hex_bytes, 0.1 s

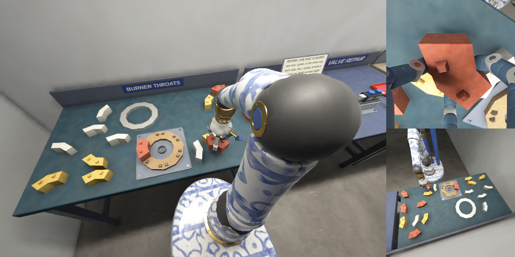R 113 562 377, 0 100 0, -98 0 -18, 53, tips 0 -33 146, 32 19 146, -29 16 145. Base. Camera 654, 0 78 62, 100 0 0

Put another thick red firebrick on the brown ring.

7E08957CE7FA7EC8EEBC2800800800800800800800800800800800800
